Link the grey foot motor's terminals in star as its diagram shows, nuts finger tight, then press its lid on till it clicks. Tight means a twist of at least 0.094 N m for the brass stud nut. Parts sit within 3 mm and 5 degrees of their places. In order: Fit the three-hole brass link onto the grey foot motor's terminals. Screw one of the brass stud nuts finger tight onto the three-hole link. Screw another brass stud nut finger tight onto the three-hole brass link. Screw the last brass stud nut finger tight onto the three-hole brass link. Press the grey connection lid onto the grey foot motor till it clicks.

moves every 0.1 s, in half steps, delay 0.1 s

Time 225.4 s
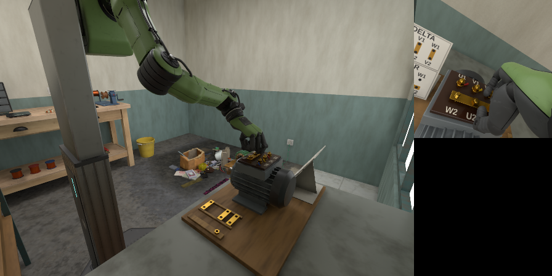C518 R537569406512599492558486420012t517528606i517566608m507543574r490540566e466501380

hold
R500498500
R500492500499500498500
R498484496496500497500
R485482479495500496500
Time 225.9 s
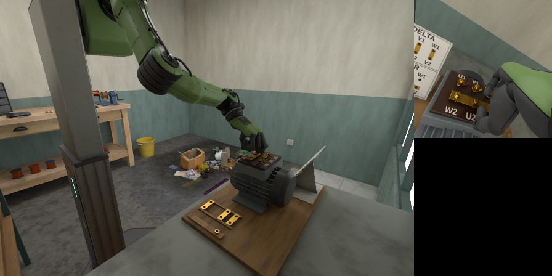C518 R537569406513599492558486420012t517528606i517567608m507543574r490540566e466500380

R468486460495502494500
R448498437495504494500
R437510424495504496500
R431524418497506499500
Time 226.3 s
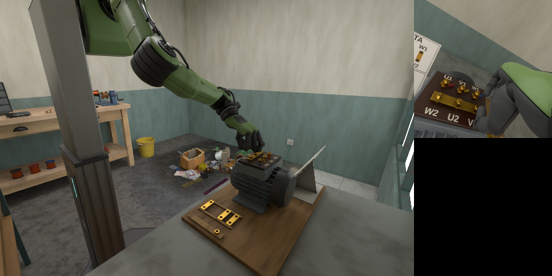C518 R531566398516598488556481420012t517528606i517567608m507543574r490540566e464494373

R435534421501506502500
R437544424504508503500
R438552426506512504500
R441560429507514505500
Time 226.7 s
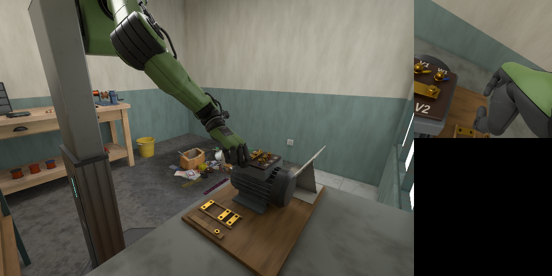C518 R517574380515598488552482417012t517528606i517567608m507543574r490540566e457484363

R442566431507516505500
R448572437505518506500
R451580444505520506500
R461588455506518508500
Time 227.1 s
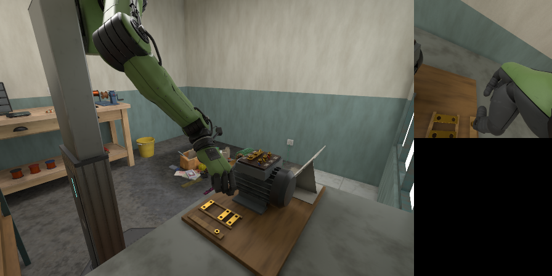C518 R505588366510599491542488410012t517528606i517567608m507543574r490540566e449490364

R471592465506518508500
R483580480505514506500
R490560489505512504500
R497530495
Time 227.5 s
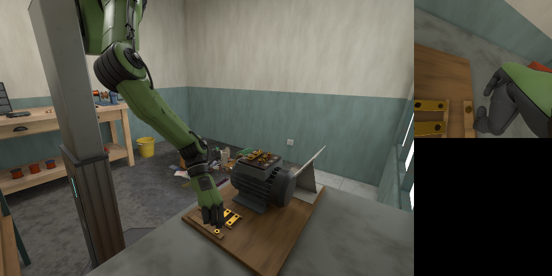C518 R500605359505600495532494406012t517528606i517567608m507543574r490540566e446502373

R499510498
hold
hold
hold
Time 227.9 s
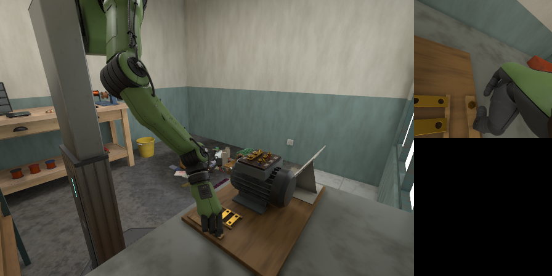C518 R499608359504600495531494405012t517528606i517567608m507543574r490540566e446503375

R510510506
R518520513503500501500
R515524512
R505522506503500501500
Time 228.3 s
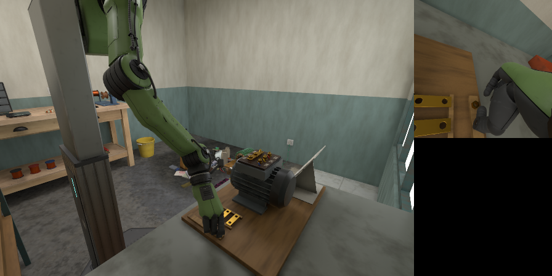C518 R502611361504600497531496405012t517528606i517567608m507543574r490540566e448506378

R500518500503500501500
R500514500
hold
hold
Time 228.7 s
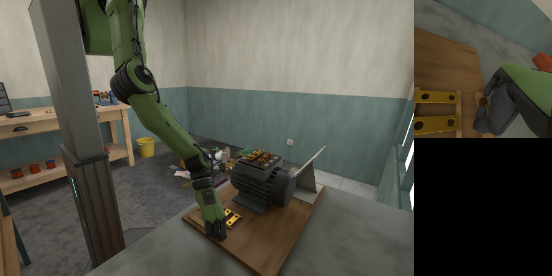C518 R502614361503600498530497405012t517528606i517566608m507543574r490540566e448508381

R500502500500500500500t501504500i501496500
Ri501495500
Ri500495500
Rt500502501i500495501
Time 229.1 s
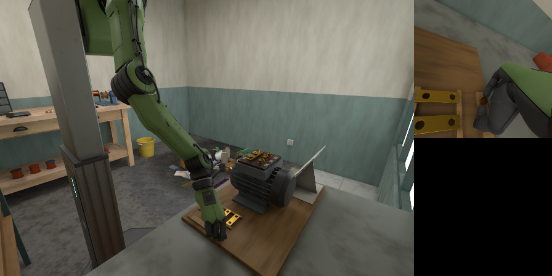C518 R502614361503600498530497405008t517531606i518563607m507543574r490540566e448508381

Rt500502501i500496501
Ri501495500
Rt500503500i501495500
Rt500500499i500499499
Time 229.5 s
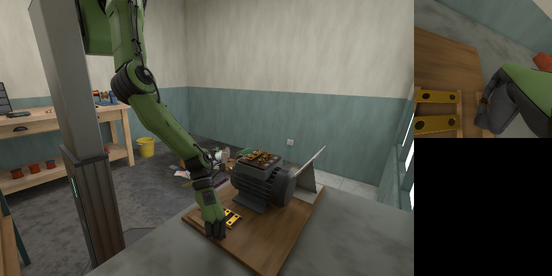C518 R502614361503600498530497405003t518533606i519558608m507543574r490540566e448508381

Rt500503498i500497498m500500498r500500498
Rt501505497i501496497m500500497r500500497
Rm500500497r500500497
R500496500m500500497r500500497
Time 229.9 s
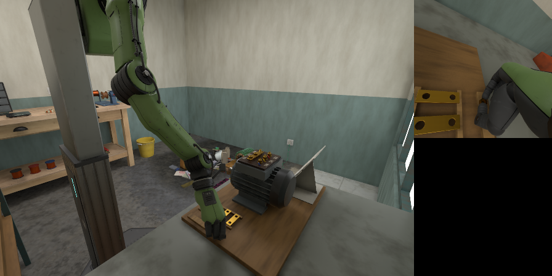C518 R502614361503600498530497405002t518534606i519558607m507543572r490540563e448508381

R500490500m500500497r500500497
R500484500497500499500m500500497r500500497
R500480500497500499500
R500476500495500498500t500503498m500500497r500501497
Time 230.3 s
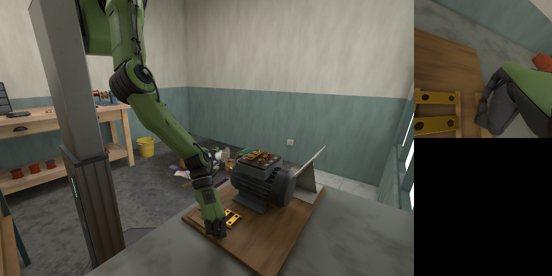C518 R502612361504600497530496405002t518534606i519558607m507543568r490540560e448506378

R500474500
R500484500497500499500m500500497r500501498
hold
Rm500501498r500501499
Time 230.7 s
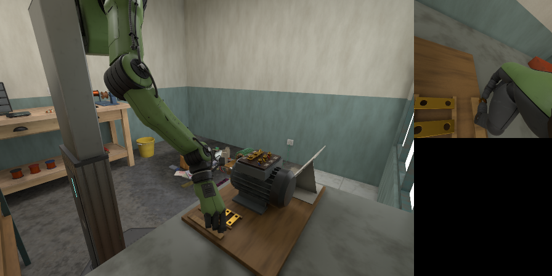C518 R502608361504600495530494405002t518534606i519558607m507543565r490542557e447504376

hold
R499494503
R499472503499496498500
R503446505495492496500
R510420511493486495500
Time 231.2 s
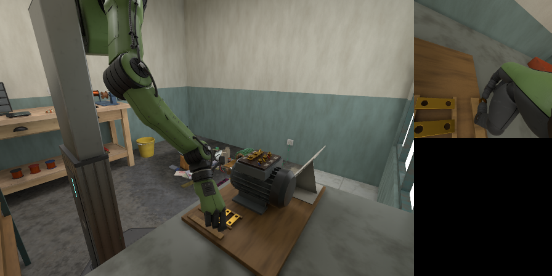C518 R502605361505600494532493406002t518534606i519558607m507544563r490542556e447500372

R518406522493482495500
R527404536492480493500
R538410548492482493500
R547420557492484493500
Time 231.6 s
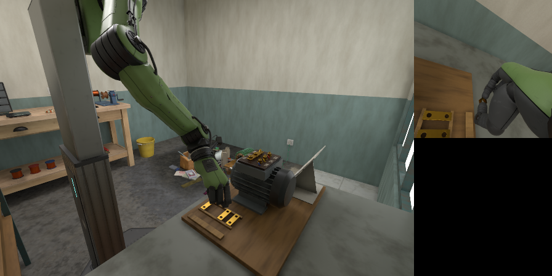C518 R506586366511599490543486411002t518534606i519558607m507544563r490542556e452487363

R553428565492486493500
R557438572493490495500
R561446577493494495500
R565456579495498498500
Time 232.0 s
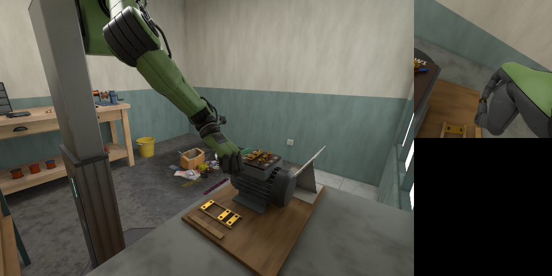C518 R517572380516598485550479416002t518534606i519558607m507544563r490542556e460486365

R566464581496502500500
R567472583500504504500
R569480584505504504500
R571490583508504507500
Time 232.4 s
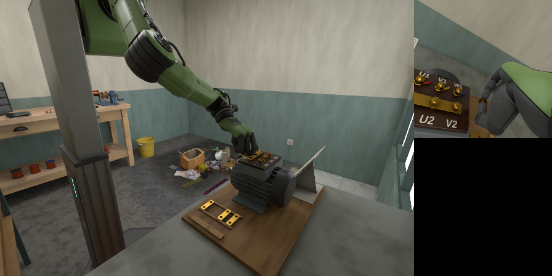C518 R531565396515597483549478415002t518534606i519558607m507544563r490542556e466497377

R568500580512502510500
R556508566512500510500
R540512547510498506500
R520510526506498504500
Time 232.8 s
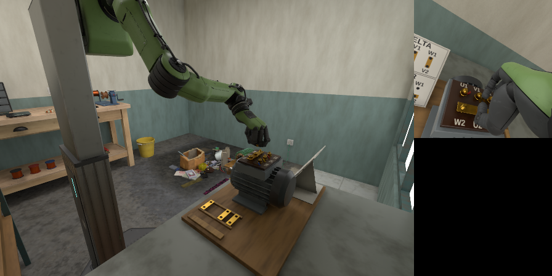C518 R543566412508599490549487414002t518534606i519558607m507544563r490542556e472505391

hold
hold
hold
R500506500
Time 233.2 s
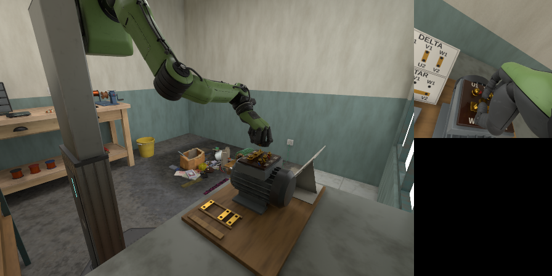C518 R545567414507599492549490414002t518534606i519558607m507544563r490542556e472506393

R501512502501502502500
R501514502503502501500t500502499m500501499r500501500
R501512502
R499510498i500496498
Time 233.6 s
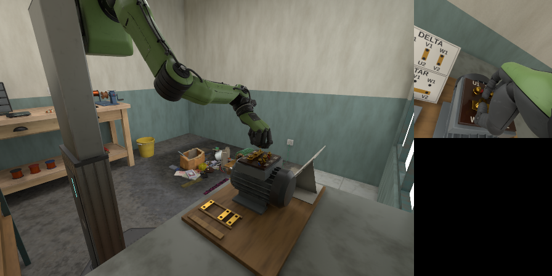C518 R545568414507600493549491413002t518534606i519558607m507545563r490543556e472507394

R500508500501500502500
R500506500
R501504502
hold
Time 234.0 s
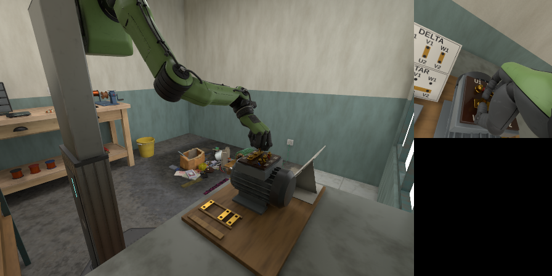C518 R545570414506600494549492413003t518534606i518558607m507545562r490543556e472507395

R498500501500502500500
R498498501500508500500
R498498501500514500500
R499498503502524499500t500503499i501494498
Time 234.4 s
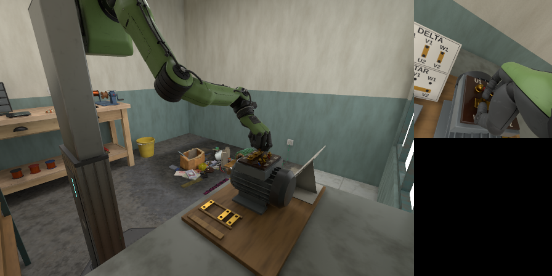C518 R545571414506600494547492412003t518534606i518558607m507545562r490543556e472508395

R499500503502532499500
R499500503501540497500
R499500503499544498500
R499500503498548496500
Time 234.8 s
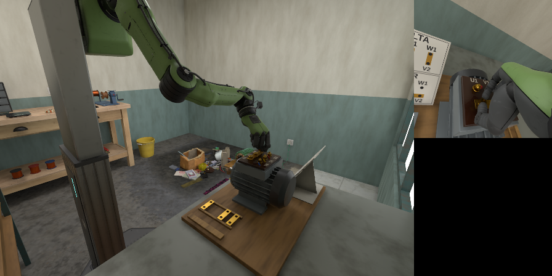C518 R545571414505600493524492403003t518534606i518558608m507545562r490543556e476509403

R499500503499548494500
R499500503497548490500
R499500503497546490500
R499500503496542488500
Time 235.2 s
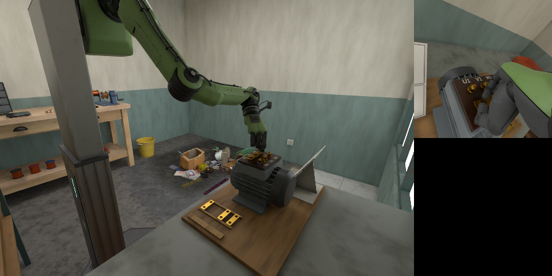C518 R545571414507599491494491401003t518534606i518558608m507545562r490543556e479509410

R499500503496536488500
R499500503497526490500
R499500503498516492500
R499500503500508496500
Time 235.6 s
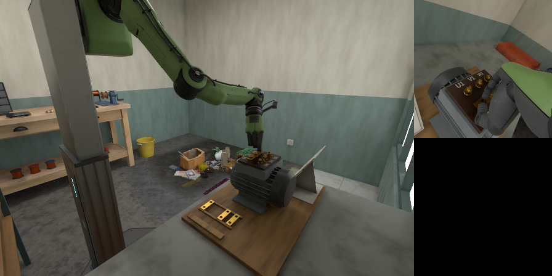C518 R545571414512598486467491406003t518534606i518558608m507545562r490543556e483509415

hold
R501500502500500500500
hold
Rt500502499i501496498
R501502502t500501499i500498499
R503504501501496502500t500499500i500501500
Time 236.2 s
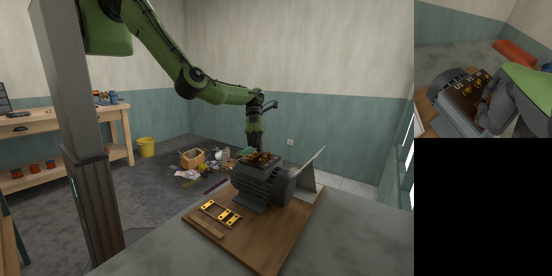C518 R545571414513598486465491407003t518534606i518558608m507545562r490543556e483509416

R503504501504482507500t500497501i500502500
R500500500505460513500t500496501i500503500
R498498496505430518500t500496500i499503499
R500498496503408519500t500498499
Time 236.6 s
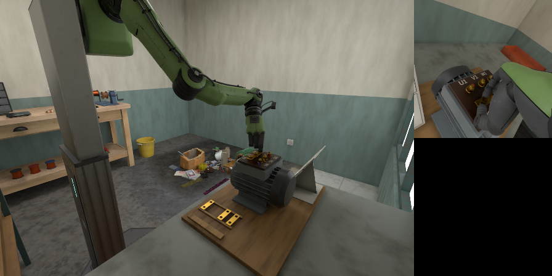C518 R545571415508599491492492401009t518530606i518562608m507545562r490543556e480509410

R501498493498392514500
R500500496496386509500i500502500m500499505r500498504
R499500498493382504500m500498507r500499505
R500500500489384501500t500504501i501496500m499499511r500498509
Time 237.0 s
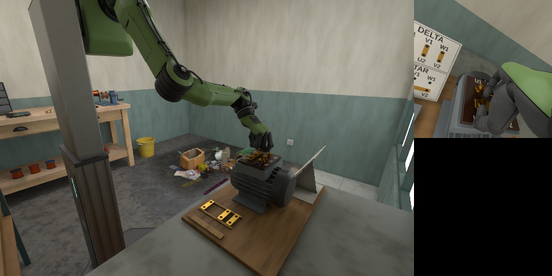C518 R545571413506600493566491425010t518529606i518564608m507544567r490542559e470505390

R503500501484390504500
R503502501478398505500t500504500i500495500m500500504r500499504
R504502503474414506500t500503500i500495500
R501502502470432506500t500499499i500499499
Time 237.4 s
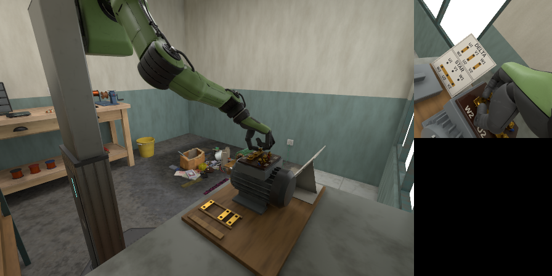C518 R546571413509599486598488482004t518533606i518560608m506543574r490540566e468497378

R501500502471452506500t500500499i501497498m500500499r500500499
R500500500478468505500t500503498i501495497m500500497r500500497
Rt500501499i500497499
R498500501500498500500t500501500m500500497r500500497
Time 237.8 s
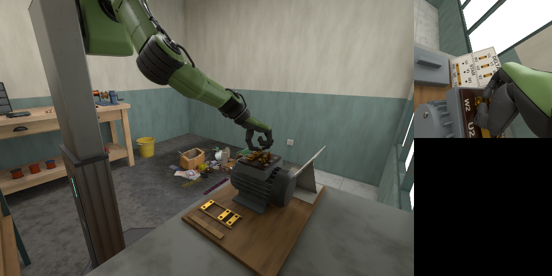C518 R546571413513595472598492515002t518534605i518558607m506543572r490540563e468494375

R498500501508510498500m500500497r500500497
R497500499514522497500m500500497
R497500499522536495500t500502499i501496498m500500497r500501498
R497500499529550494500m500500497r500501498
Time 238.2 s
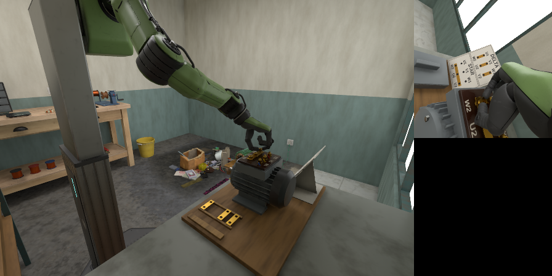C518 R546571413511597479599489501002t517534606i518559608m507544568r490541560e468494375

R497500499528566493500t501503499i501495498m500500497r500501498
R497498499526576494500i501494498r500501497
R498498501520584495500t501504499m500501498
R498498501514588497500i501494497m500501498r500501498
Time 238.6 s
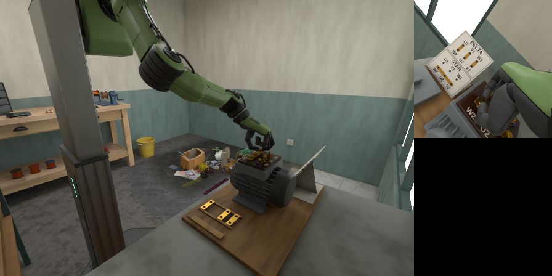C518 R545571413508599492586489451002t518534606i519558608m507544565r490542557e468501382

R497498504509590500500t500505498i501493497
R497498504506592499500
R499498503504592498500
R499498503503590496500
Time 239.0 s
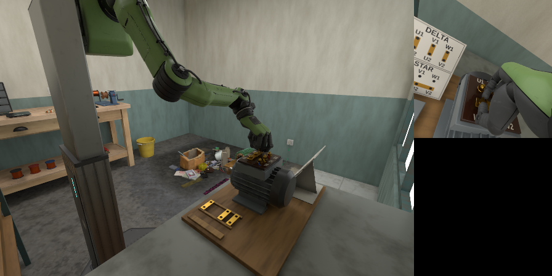C518 R545571414505600494540493409001t517535606i519558608m507545563r490543556e473508398

R497498504501586493500
R497498504498580487500
R499498503497568486500
R499500503495554487500t501504499i501495498
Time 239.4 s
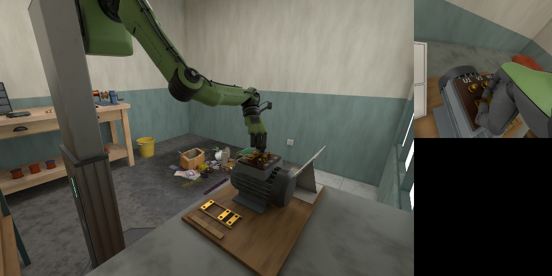C518 R545571414508599490486492401001t517535606i519558608m507545563r490543556e480509412

R499498503496540488500t500501499i500498499
R499498503497524490500t500499500i500501500
R498500501500494500500t500498501i500502500
R499498498504464512500t500496500i500503500
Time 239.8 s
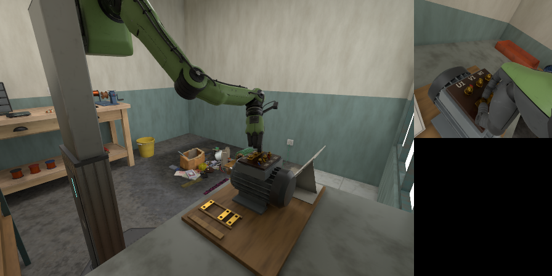C518 R545571414512599487470491405004t517534606i518560608m507545563r490543556e482509415

R500498496503432519500t500496500i500503499
R500496496503408519500t500498499
R500498496498392514500t500499500i499502500m500499503r500499503
R501498497496386509500m500500506r500498506
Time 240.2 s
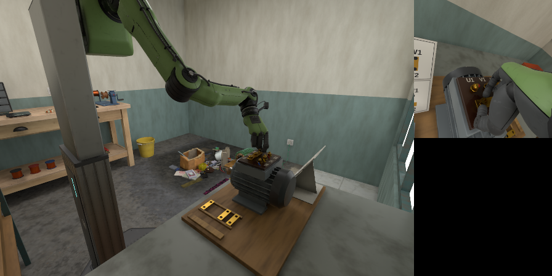C518 R545571414505600493520492402009t517530605i518563607m507544563r490543556e477509406

R499500498493384504500m500500506r500498506
R500500500489384501500t501503501i501496500m500500508r500499507
R501500502484388504500t501504501i501495500
R503502501478398505500t500504500i500495500
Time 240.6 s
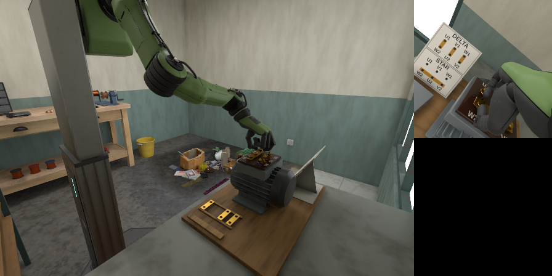C518 R545571413508599491585489448006t517531606i518562608m507544572r490540565e468503385

R503502501474416506500t500503500i500495500
R502502504470432506500t500499500i500499500
R502502504471450506500t500500499i500497498m500500499r500500499
R501502502478466505500t500502498i501495497m500500497r500500497
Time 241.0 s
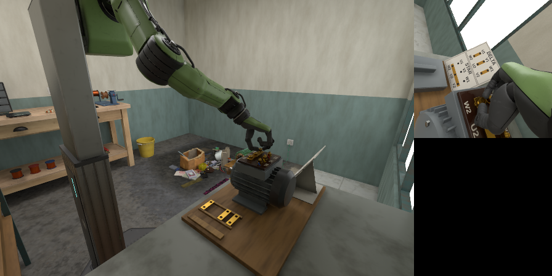C518 R546571413512596476599490509004t517533606i518560608m507544574r490541566e468494375

Rt501503498
R499500498500500500500t501501499i501497498m500500497r500500497
R499500498508512498500t501500500i500498499m500500497r500500497
R497500499514522497500m500500497r500500497
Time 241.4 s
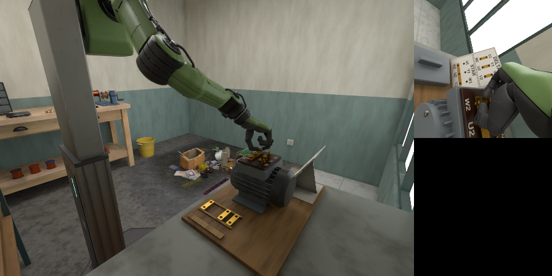C518 R546571413512596474599491513003t518534605i518559607m507544570r490541562e468494375

R498500501522536495500m500500497r500501497
R497500499529550494500t499500500
R497500499528564493500i501496498m500500498
R497500499524576494500t500501499m500501498r500501499
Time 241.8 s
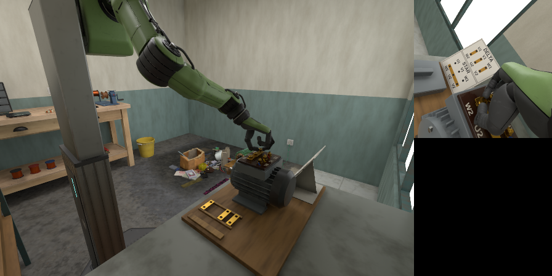C518 R546571413509599487597488478003t518533606i518560608m507544567r490542559e467496377

R498500501518584495500t501502499i501495498m500501498r500501498
R498498501514586497500t501503499m500501498r500501498
R498498501510588497500t500503499i501495498m500500498r500501498
R498498501506590499500
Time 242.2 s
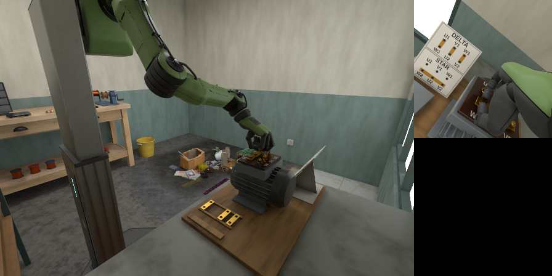C518 R545572414506600494567491427003t518534605i519559607m507545564r490543557e469505389

R499498503504590500500t500505499i501493498m500500499
R499498503501588497500
R497498504499584494500t501505498
R497498504499580489500i501494497
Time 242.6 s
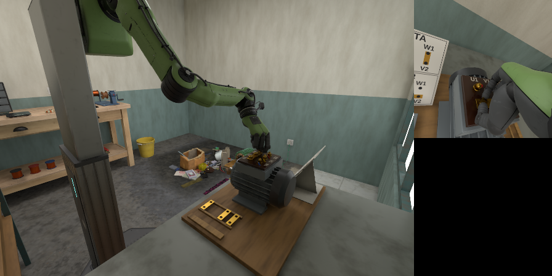C518 R545572414505600493512492401002t517534606i519558608m507545563r490543556e477509406

R499498503497568486500
R499498503497554486500
R499498503496538488500
R499498503497526490500t500503499i500495498
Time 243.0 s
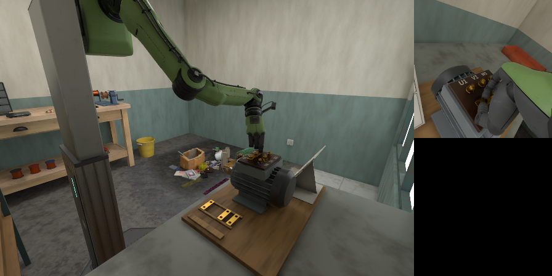C518 R545572414510599489475491404002t518535606i519558608m507545563r490543556e481509413

R501498502499516494500t500501499i500498499
R501498502498508496500t500499500i500501500
Rt500498500i500502500
Rt500496501i500503500
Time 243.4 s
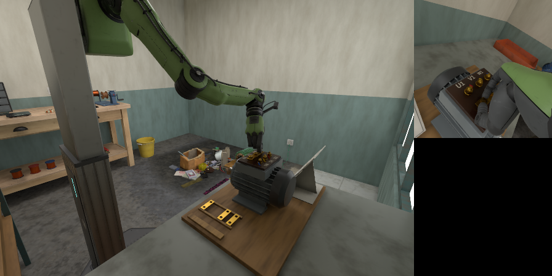C518 R545571414513598486465491407004t518533606i518561608m507545563r490543556e483509416

R500500500500500500500t500496500i500503499
Rt500498500
R498500501500498500500i500502500m500499502r500499502
R497498499502482508500m500499506r500499505
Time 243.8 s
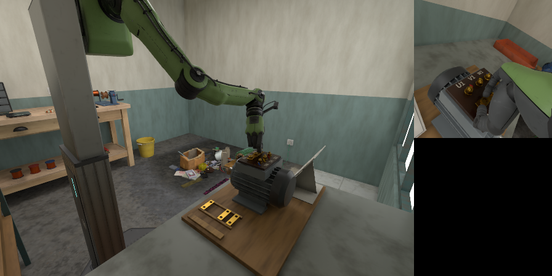C518 R545571415513598486466492406009t518530606i518564607m507545564r490543557e483509416

R498498496503460514500m500498507r500499505
R500498496505430518500m500500506r500499505
R500498496503406519500m499500505r500499504
R500498496499392516500r500498504
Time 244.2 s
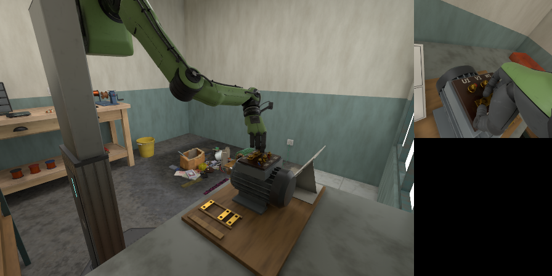C518 R545571414506600493510492401009t518530606i518564608m506543572r490541563e477509406

R501498497496386509500m500500502
R502498499493384504500
R500500500491384500500t500504500i500496500
R501502502486388503500t500505500i500495500
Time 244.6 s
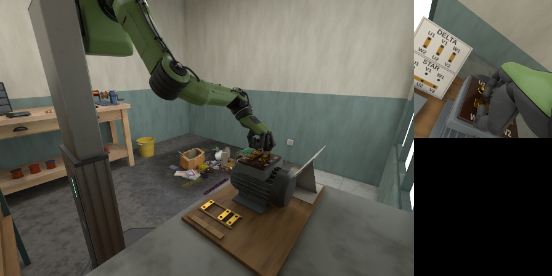C518 R545571413507599492579490440008t518531606i518563608m506543574r490540566e469502385

R501502502479398506500i500495500
R503502501472416507500i501495500
R503502501470432506500t500498500i500499499
R501502502471452506500t500500499i501497498m500500499r500501499
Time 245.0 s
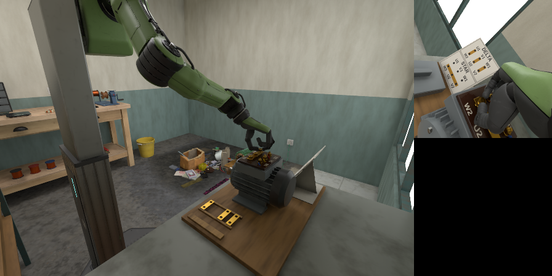C518 R546571413511597479599489500003t518533606i518560608m506543574r490540566e468494375

R501502502478468505500t501503498i501495497m500500497r500500497
Rt501504498i501494497r500500497
R498500501500498500500t501505498i501493497m500500497r500500497
R497500499508510498500t500505498i501494498m500500497r500500497
